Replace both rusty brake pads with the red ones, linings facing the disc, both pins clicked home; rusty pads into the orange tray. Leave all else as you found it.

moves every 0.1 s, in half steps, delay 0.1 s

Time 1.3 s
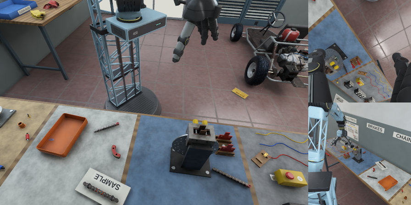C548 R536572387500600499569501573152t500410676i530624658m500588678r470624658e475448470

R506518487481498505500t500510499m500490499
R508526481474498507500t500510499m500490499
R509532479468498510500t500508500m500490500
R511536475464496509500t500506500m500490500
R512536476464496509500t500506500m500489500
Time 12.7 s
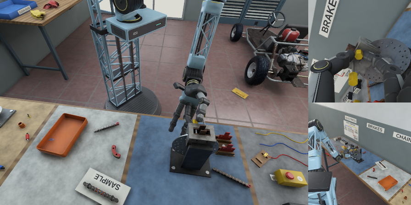C548 R540617336488500401458591505014t500479676i530624658m500516678r470624658e556511450

Rt500535481i500493506m500453468r500493506
R502500507t500533482i500492506m500453469r500492506
R501500514i500492506r500492506
R504500524t500533483i500492505r500492505
R505500535i500492505r500492505
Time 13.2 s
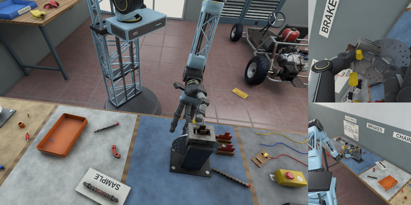C548 R540617336488500401458591505012t500480675i530611667m500516677r470611667e556511451

R505500544i500492505r500492505
R505500544i500492505r500492505
R507500542i500492505r500492505e506492515
R506500539i500491504r500491504
R506500531
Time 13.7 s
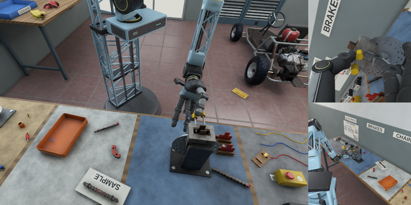C548 R541617345488500401458591505011t500481675i530599674m500516677r470599674e557509454

R503500515t500531484i500495502m500454471r500495502
Rt500526487i500495502m500460477r500495502
Rt500521491i500492503m500467483r500492503
Rt500516494m500475489
Rt500514495i500499501m500477490r500499501
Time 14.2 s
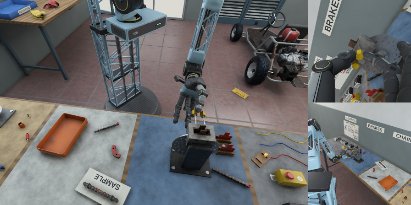C548 R542617347488500401458591505012t500481675i530589678m500516677r470589678e558508455

Rt500509496m500486494
Rt500502499i500502499m500497499r500502499
Rt500500499m500499500
Rm500500499
Rt500500499m500500499
Rt500499500
Rt500496500i500504498m500504500r500504498
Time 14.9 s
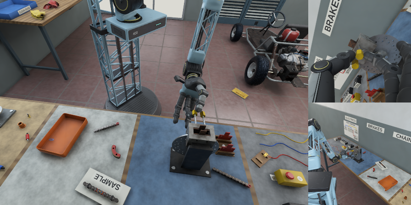C548 R542617347488500401458591505017t500478675i530591677m500519677r470591677e558509455

Rt500491500i500515493m500509500r500515493
Rt500488500i500523488m500513500r500523488
Rt500492501m500509501
R500500503i500515490m500504501r500515490
R501500508i500512491r500512491
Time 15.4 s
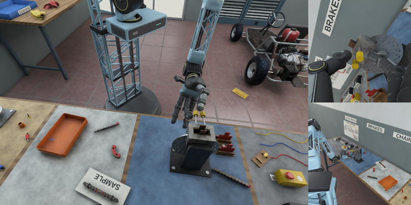C548 R542617347488500401458591505040t500468676i530614665m500531678r470614665e558508455

R503502518i500510492r500510492
R504502529
R506498536501504498500
R509490533504508493500
R509482523508514484500
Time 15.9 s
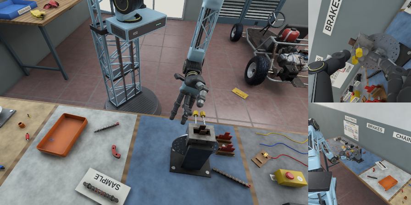C548 R543616355486501401460592507040t500467676i530624657m500531678r470624657e558506460

R508470509512524473500
R508462499515530466500
R509458492517532464500
R511456491518532463500
R511456491518532463500
